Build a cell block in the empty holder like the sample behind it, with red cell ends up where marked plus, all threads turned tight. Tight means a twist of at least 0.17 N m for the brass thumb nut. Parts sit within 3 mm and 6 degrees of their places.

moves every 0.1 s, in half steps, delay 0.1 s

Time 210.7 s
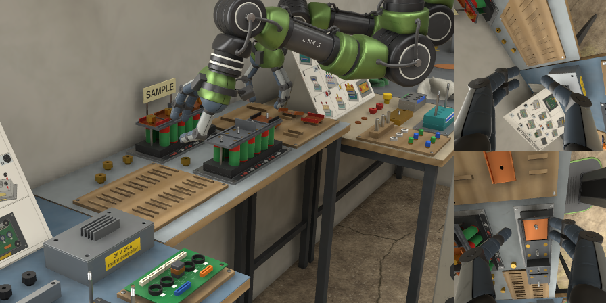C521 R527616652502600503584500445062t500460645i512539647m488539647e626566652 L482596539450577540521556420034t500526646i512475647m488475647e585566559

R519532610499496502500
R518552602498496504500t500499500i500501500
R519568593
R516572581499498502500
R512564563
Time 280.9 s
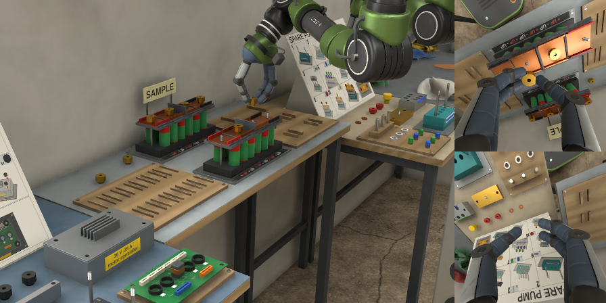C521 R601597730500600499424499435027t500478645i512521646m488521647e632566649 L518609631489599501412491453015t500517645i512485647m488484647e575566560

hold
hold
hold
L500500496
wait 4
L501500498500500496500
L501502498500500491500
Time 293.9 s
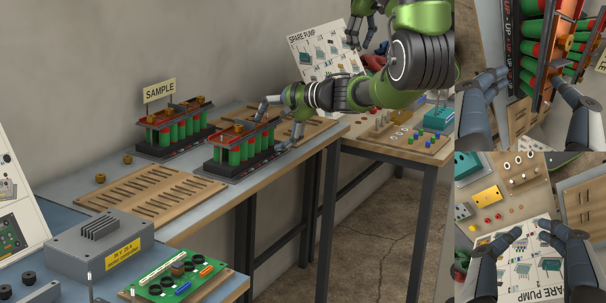C521 R601597730500600499424499435027t500478645i512521646m488521647e632566649 L528628621446576536437435543070t500543645i512457647m488456647e583558519

L464502533t500499500
L477502547497498496500t500498500i500501500m500501500
L487496543489500483500t500499500
L489488530480500469500
L491478518472500458500t500499500i500503500m500503500
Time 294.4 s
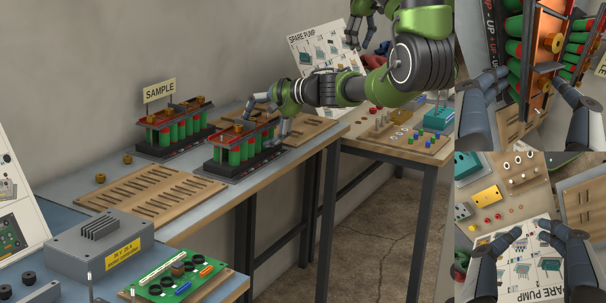C521 R601597730500600499424499435027t500478645i512521646m488521647e632566649 L522628627450580533433440544070t500544645i512457647m488457647e586560525

L493470510470500455500t500493500i500506500m500506500
L496470507469502452500t500485498i500512499m500512499
L497472505466502448500t500497500i500503500m500504500
L494472506463502442500
L494474508464504447500t500503501i500501500m500501500
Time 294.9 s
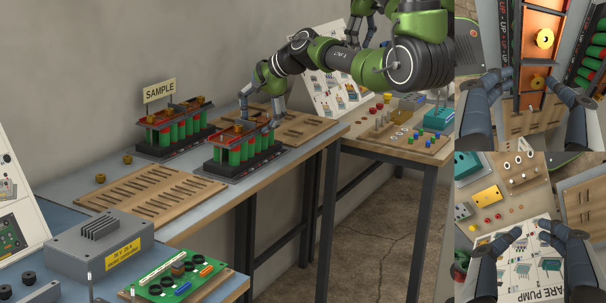C521 R601597730500600499424499435027t500478645i512521646m488521647e632566649 L520623629480597512418476553052t500534645i512465646m488465647e587563535

L495482509477504463500i500502500
L497490505t500499500i500501500m500501500
L496496503t500492499i500505499m500506499
L497498501500482500500t500498500i500503500m500503500
L496498503500444500500t500495500i500505500m500505500
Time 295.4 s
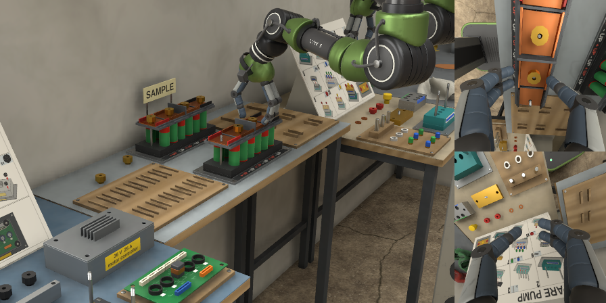C521 R601597730500600499424499435027t500478645i512521646m488521647e632566649 L520621630500600499417501555049t500533645i512467646m488467646e582566548

L495500504500408500500t500496500i500504500m500504500
R500500500 L495500504500386500500i500505500m500505500
L495500504501378503500t500495500i500505500m500505500
L496500503501376503500t500496500i500504500m500505500
L498500499499394502500t500496500i500504500m500504500
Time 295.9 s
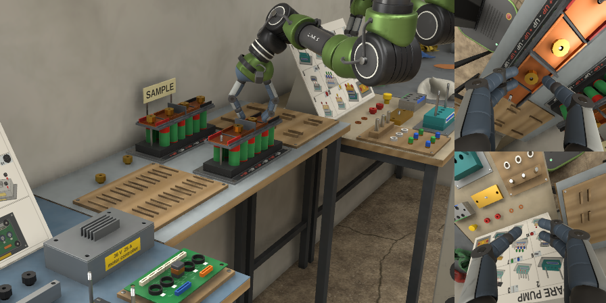C521 R601597730500600499424499435027t500478645i512521646m488521647e632566649 L519621631501600500401501490037t500527645i512473646m488474646e577566555

L497502496499432502500t500496500i500504500m500504500
L498504495t500496500i500504500m500504500
L498506495t500497500i500504500m500504500
L500506496t500497499
L499506497t500490497i500509498m500509498
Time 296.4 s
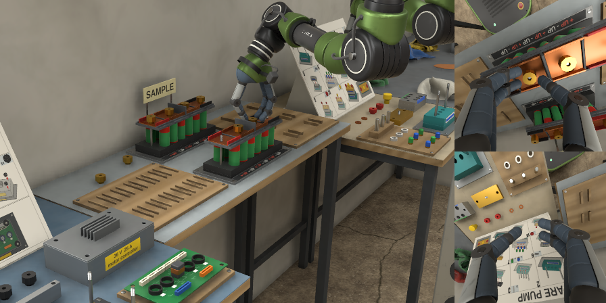C521 R601597730500600499424499435027t500478645i512521646m488521647e632566649 L518621631500600500412500453024t500520645i512479646m488479646e573566562

L499506497t500483493i500514495m500514495
Lt500477489i500519492m500519492
Lt500478489m500518492
Li500517494m500519493
Li500516494m500519492
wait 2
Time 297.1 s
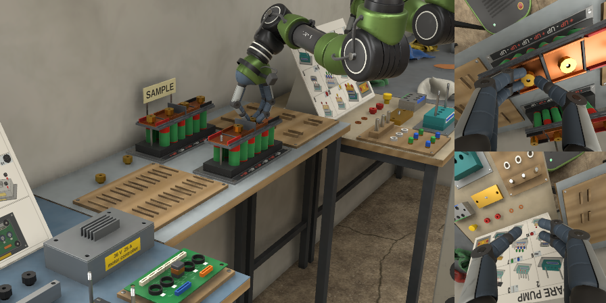C521 R601597730500600499424499435027t500478645i512521646m488521647e632566649 L518622630500600500412500453013t500515642i512486645m488484645e573566562

L501500498500516500500
L501500498500534500500
L501502498500548500500
L500502500500552500500
L500500500500554500500
L500500500500554500500
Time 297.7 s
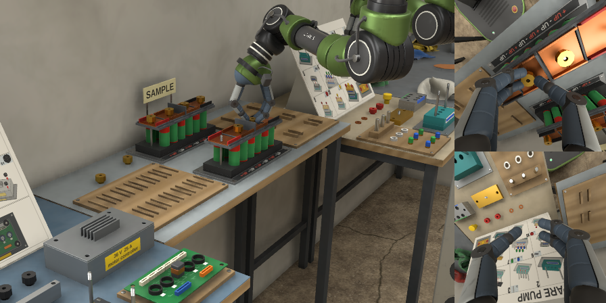C521 R601597730500600499424499435027t500478645i512521646m488521647e632566649 L518622630500600500403500474013t500514642i512486645m488484645e575566559

L500500500500554500500
L500500500500554500500
L500500500502552501500
L500500500502552501500
L500500500502552501500
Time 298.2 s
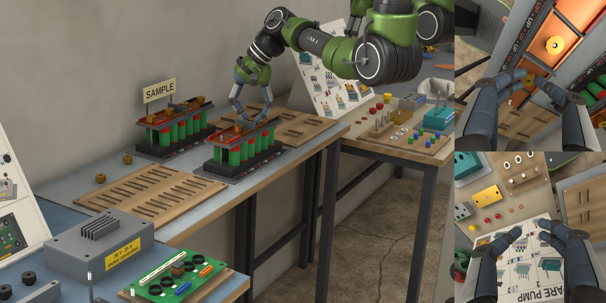C521 R601597730500600499424499435027t500478645i512521646m488521647e632566649 L517622631500600499401500513013t500514642i512486645m488484645e578566554

L500500500500550500500
L501500498499536502500
L501500498
Lt500482492i500512495m500518493
Lt500485494i500510496m500516494
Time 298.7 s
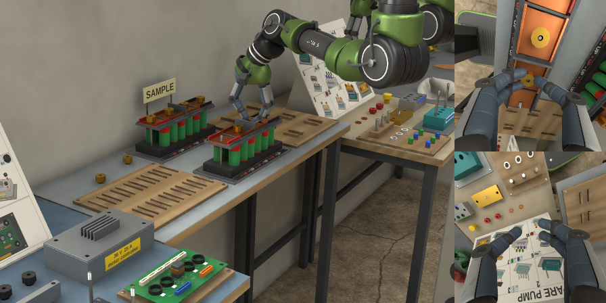C521 R601597730500600499424499435027t500478645i512521646m488521647e632566649 L517622631500600499409500542012t500514642i512486645m488483645e580566551

Lt500482492i500512495m500518492
Lt500480490i500514494m500520491
L501500498500504500500
L501500498500512500500t500482492i500513495m500519492
L501500498500518500500t500479490i500515494m500521491
L501500498499522502500t500482492i500513495m500519492
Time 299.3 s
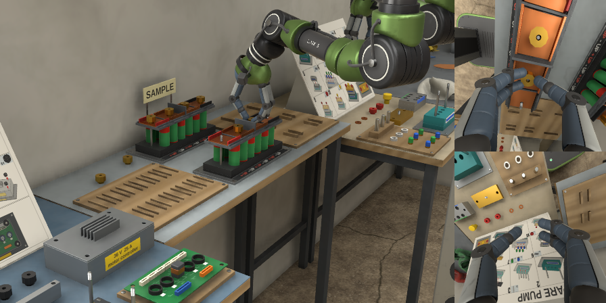C521 R601597730500600499424499435027t500478645i512521646m488521647e632566649 L517622631500600499411500545013t500514642i512486645m488483645e580566551

L501500498499524502500t500479490i500515494m500521491
L501500498500524500500
L501500498500524500500
L501500498500524500500
L501500498500520500500
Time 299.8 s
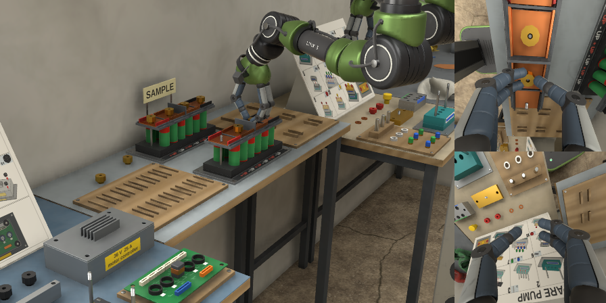C521 R601597730500600499424499435027t500478645i512521646m488521647e632566649 L517622631499600499420500560012t500514642i512486645m488483645e581566550

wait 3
Lt500482492i500513495m500519492
Lt500480491i500515494m500521491
Lt500485494i500511496m500516494
Lt500495498i500504499m500506498
Lt500501500i500499500m500499500
Lt500501500i500499500m500499500
L501500498500494500500m500499500
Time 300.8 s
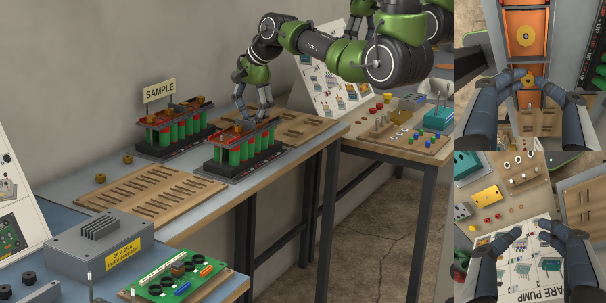C521 R601597730500600499424499435027t500478645i512521646m488521647e632566649 L517622631499600499424500565015t500515643i512485645m488482646e581566550

L504498497501466498500
L505494498503434499500
L505492498503410499500t500499499
L503494499502400501500
L501496498500398500500
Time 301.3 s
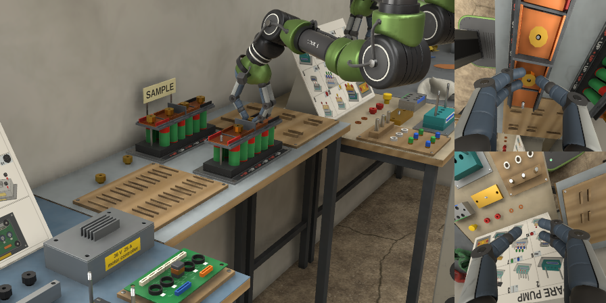C521 R601597730500600499424499435027t500478645i512521646m488521647e632566649 L518622631500600499409501541017t500517643i512485645m488481646e580566551

L501498498499396502500
L501498498499396502500
L501498498499402502500t500505503i500497501m500498501
L501500498500430500500t500501501i500502500m500502500
L501502498500462500500t500495499i500506498m500507498
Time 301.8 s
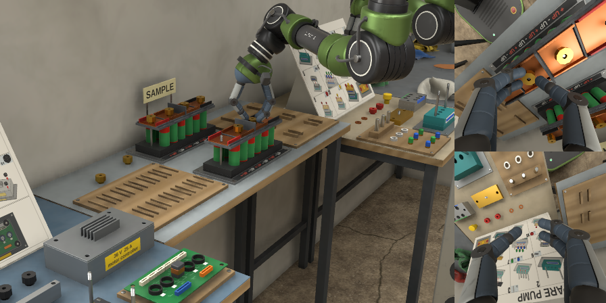C521 R601597730500600499424499435027t500478645i512521646m488521647e632566649 L518621631500600500405500468018t500517643i512484645m488481646e575566560

L501504498t500489496i500508497m500510497
L501504498t500500502i500497501m500502501
Lt500500501i500501500m500500501
Lt500490496i500510497m500508497
Lt500480490i500518493m500516493
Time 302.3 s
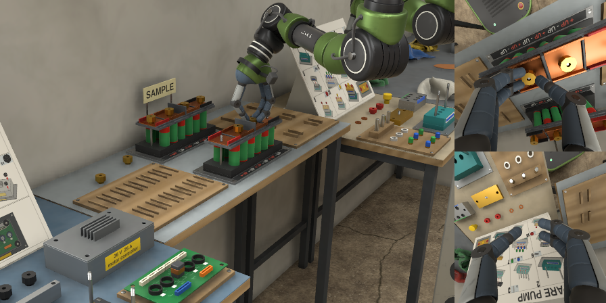C521 R601597730500600499424499435027t500478645i512521646m488521647e632566649 L518622631500600500412500453016t500517645i512484646m488484646e573566563

L501502498t500485493i500513495m500512495
Lt500485493i500514495m500512495
L501500498t500485494m500512496
Lt500483492i500516494m500514495
Lt500481491i500517493m500515494
Lt500480491i500518493m500516494
hold
L501500498500504500500t500478489i500519492m500518493
L501502498500514500500
L501502498500522500500
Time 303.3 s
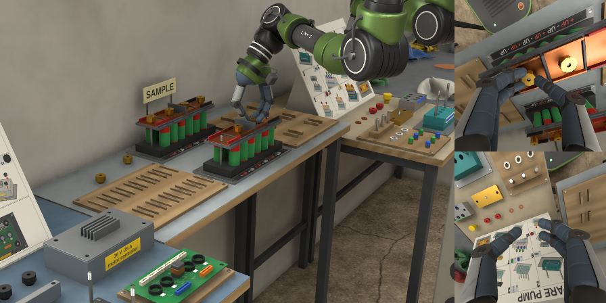C521 R601597730500600499424499435027t500478645i512521646m488521647e632566649 L518622631500600500412500453012t500515643i512486645m488486645e573566563

L501502498500528500500
L501502498500528500500
L501502498500530500500
L501502498500530500500
L501500498500530500500
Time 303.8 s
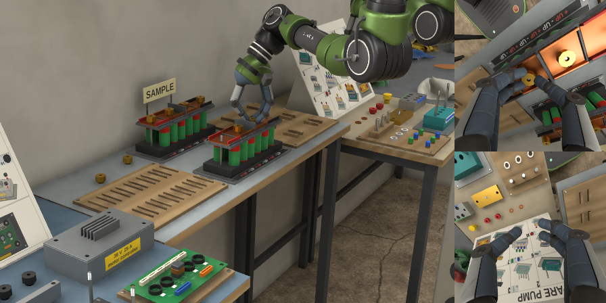C521 R601597730500600499424499435027t500478645i512521646m488521647e632566649 L518622631500600499405500468012t500514643i512486645m488486645e574566560

L501500498499530502500
L501502498499528502500
L501502498500528500500
L501502498502530501500
L501502498502530501500
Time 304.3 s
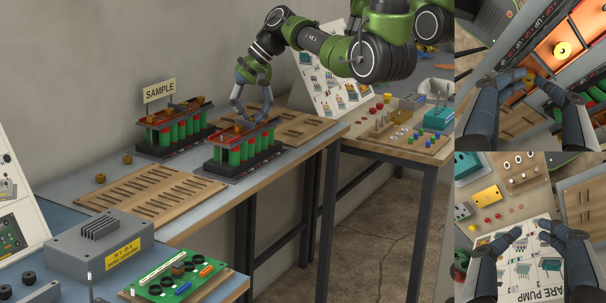C521 R601597730500600499424499435027t500478645i512521646m488521647e632566649 L518622631500600499401500490012t500514643i512486645m488486645e576566557

L501500498500530500500
L501502498500528500500
L501502498500528500500
L501500498500530500500
L501500498500530500500
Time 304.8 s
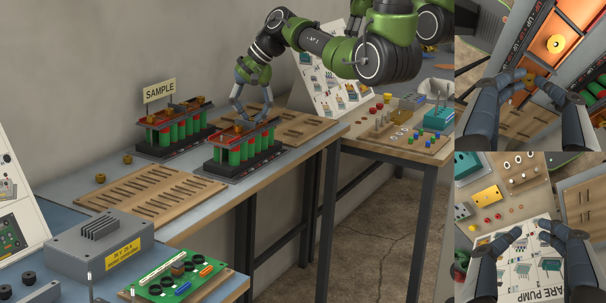C521 R601597730500600499424499435027t500478645i512521646m488521647e632566649 L518622631500600499400500509012t500514643i512486645m488486645e578566554

L501502498500530500500
L501502498502530501500
L501500498502524501500
hold
hold
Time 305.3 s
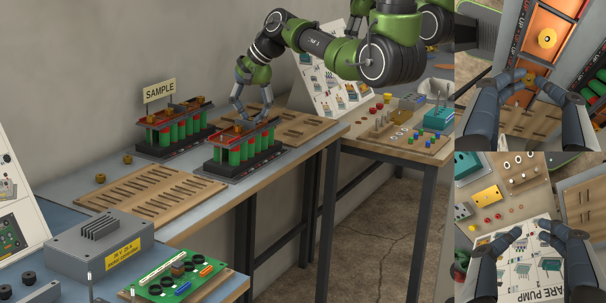C521 R601597730500600499424499435027t500478645i512521646m488521647e632566649 L518622631500600499405500531012t500514643i512486645m488486645e579566552

hold
L501502498500502500500
hold
hold
L501500498500508500500
L501500498500516500500
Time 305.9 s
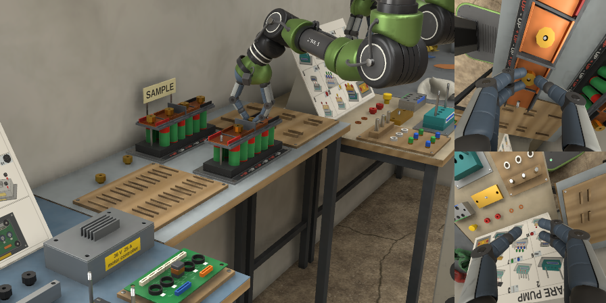C521 R601597730500600499424499435027t500478645i512521646m488521647e632566649 L518622631500600499406500533012t500514643i512486645m488486645e579566552

L501502498500524500500
L501502498499526502500
L501502498500526500500
L501500498500526500500
L501500498500526500500
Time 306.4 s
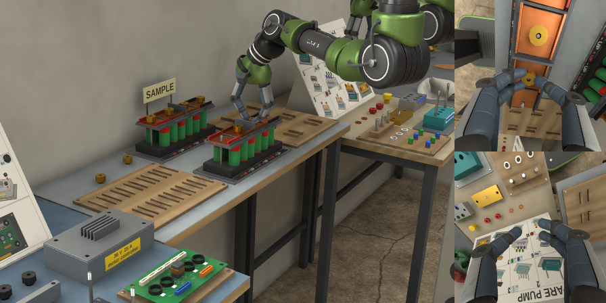C521 R601597730500600499424499435027t500478645i512521646m488521647e632566649 L518622631500600499412501548012t500514643i512486645m488486645e580566551

L501502498502528501500
L501502498502528501500i500520491m500517492
L501500498502526501500
L501500498500518500500
hold
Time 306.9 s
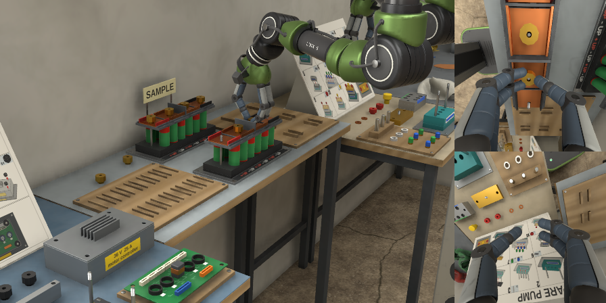C521 R601597730500600499424499435027t500478645i512521646m488521647e632566649 L518622631500600499422500563012t500515643i512486645m488486645e581566550

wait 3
Lt500489495i500511496m500509496
Lt500499500i500501500m500501500
Lt500501500i500499500m500499500
Lt500502500i500498500m500498500
hold
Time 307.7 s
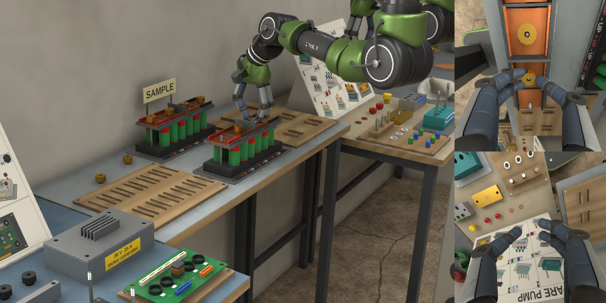C521 R601597730500600499424499435027t500478645i512521646m488521647e632566649 L518622631500600499424501565015t500517644i512484646m488485646e581566550

hold
L501496498t500501500i500499500m500498500
L501490498
L495478497t500501500i500499500m500498500
L487466495499496502500t500499500
L463464492499490502500t500500499
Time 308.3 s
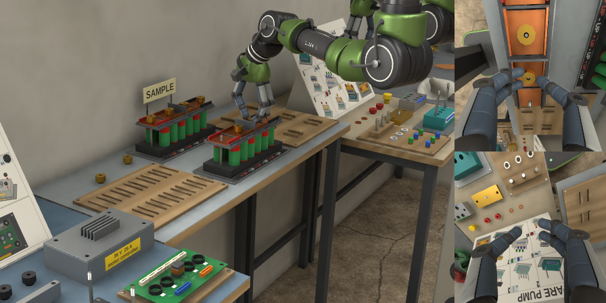C521 R601597730500600499424499435027t500478645i512521646m488521647e632566649 L517620631500600499424500565020t500518643i512482646m488481646e581566550

L434470488501480503500t500501500i500497500m500498500
L405480484501474503500t500504501i500496500m500497500
L385490478499468502500t500505502m500497501
L377496476499466502500m500497501
L374498474499466502500t500503502i500498501
